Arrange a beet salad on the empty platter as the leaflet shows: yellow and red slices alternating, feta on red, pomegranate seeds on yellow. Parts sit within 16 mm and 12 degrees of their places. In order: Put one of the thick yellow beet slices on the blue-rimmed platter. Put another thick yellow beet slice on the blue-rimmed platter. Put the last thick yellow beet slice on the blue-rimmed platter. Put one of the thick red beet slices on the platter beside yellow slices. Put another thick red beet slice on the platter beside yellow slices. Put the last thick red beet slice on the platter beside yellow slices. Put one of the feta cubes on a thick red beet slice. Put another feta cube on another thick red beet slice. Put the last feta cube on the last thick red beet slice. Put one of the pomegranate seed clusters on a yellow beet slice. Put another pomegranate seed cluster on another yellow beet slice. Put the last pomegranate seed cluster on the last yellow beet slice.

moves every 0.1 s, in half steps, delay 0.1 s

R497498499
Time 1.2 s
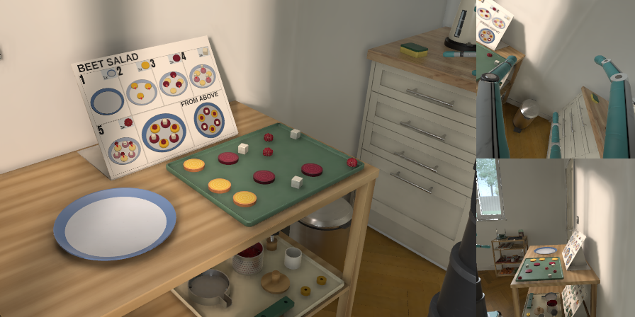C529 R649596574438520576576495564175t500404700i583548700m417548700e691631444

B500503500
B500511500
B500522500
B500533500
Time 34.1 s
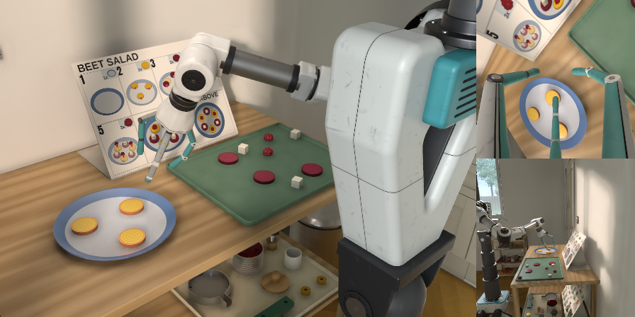C529 R454651509463589527571545447078t500455699i540523699m461523700e569600494

R608496596502530499500
R609500598500530500500
R609504598500530500500
R606506597500528500500
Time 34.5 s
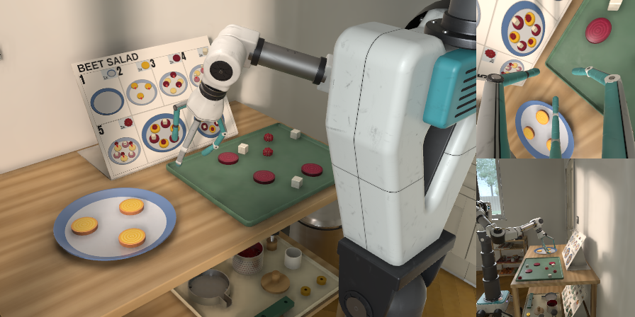C529 R472650526469589532562545436078t500455699i540523699m461523700e583597497

R598510590500524500500
R588516581502518499500
R573522567502514499500
R558524550
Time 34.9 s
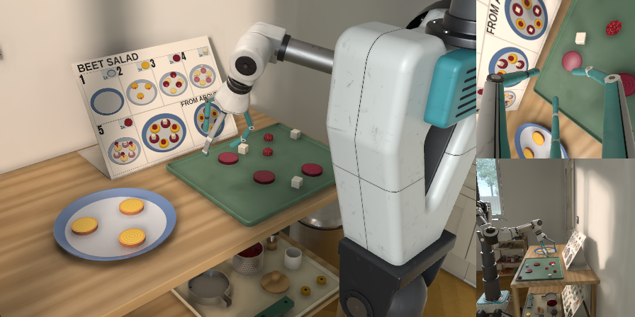C529 R488652541473589536553545428078t500455699i540523699m461523700e595595498

R536516528
R517508514
hold
hold
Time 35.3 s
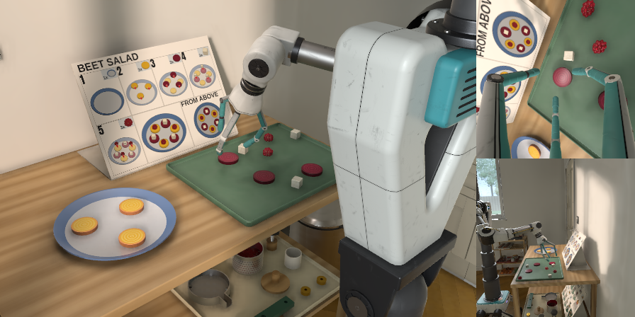C529 R495656547475589537550545426078t500455699i540523699m461523700e600594498

hold
hold
R495514503
R491530509
R487542514
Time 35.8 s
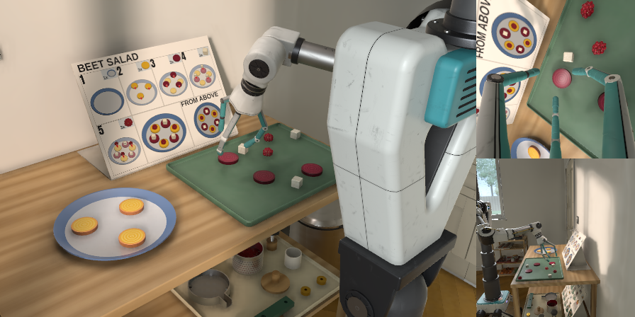C529 R496656548475589537550545426078t500455699i540523699m461523700e600594498

R486544517
R489536513500500500500
R491528509t500503500i498498500m502499500
R496518505t500508500i493496500m507496500
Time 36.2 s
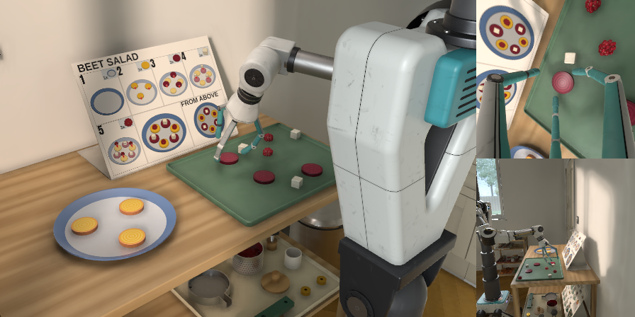C529 R494663551475589537550545426078t500455699i540523699m461523700e597597497

Rt500501500i499499500m501499500
Rt500505499i493496499m507496499
R499502498t500510499i488493498m513493498
Rt500513498i485492497m515492497
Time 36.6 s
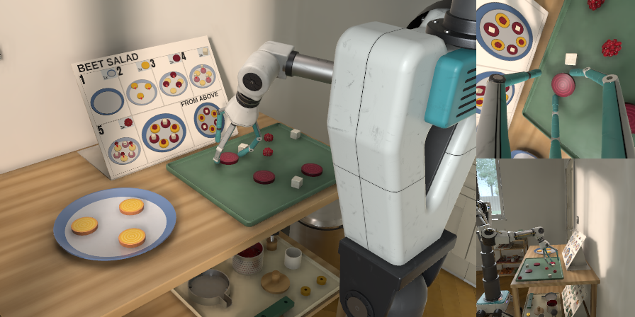C529 R493665552475589537550545426067t500460699i535520699m465519699e596597497

Rt500509499i487494498m513494498
Rt500506499i486495498m514495498
R501494497t500494502i498503501m501504501
R501486497i498505501m501505501
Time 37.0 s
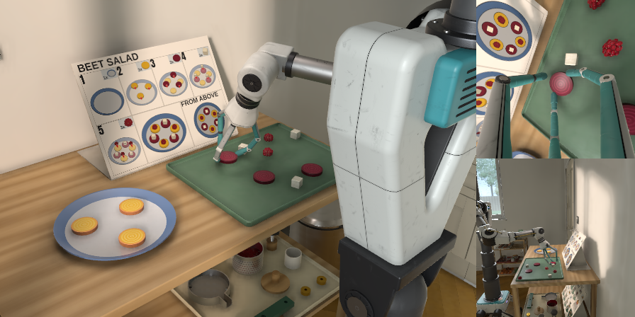C529 R493666552475589537550545426049t500474697i531513698m470513699e596598497

R501474497i497505501m502505501
R498458496m503503500
R498448496m504501500
R499456498i496499500
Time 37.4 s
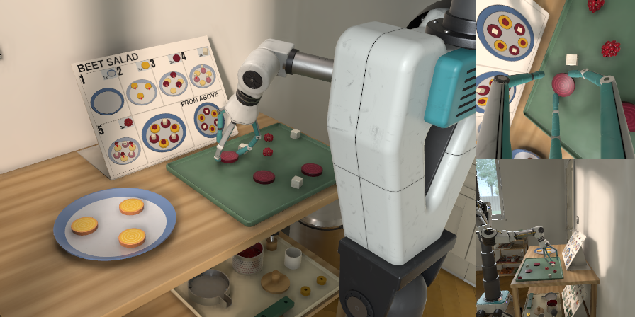C529 R493663552475589537550545426059t500466699i532520700m468519700e596597497

R501470497i495498499m504499499
Rm505498499
Ri494497499m505497499
Rm506497499
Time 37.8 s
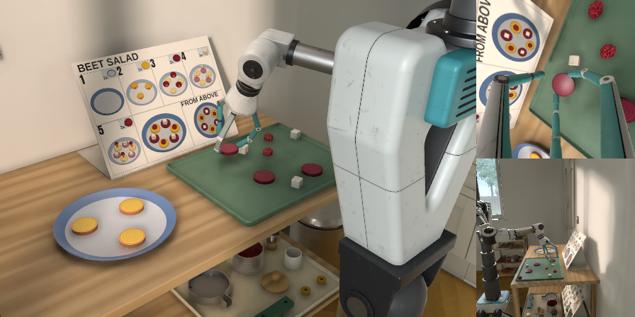C529 R493658552475589537550545426058t500466699i531519700m468519700e597595498

hold
Ri494498499m507498498
R497496495m507498498
R490484485m507498498
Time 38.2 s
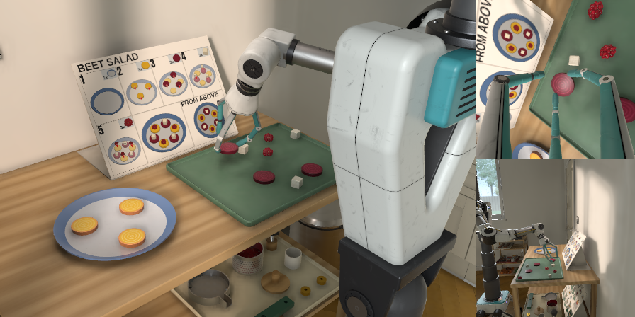C529 R493658552475589537550545426057t500466699i531517700m469518700e597595498

R478470469500498500500i492498498m507498499
R463460445500492500500m507498499
R446458423500488500500
R433464404500482500500i492499499m508498499
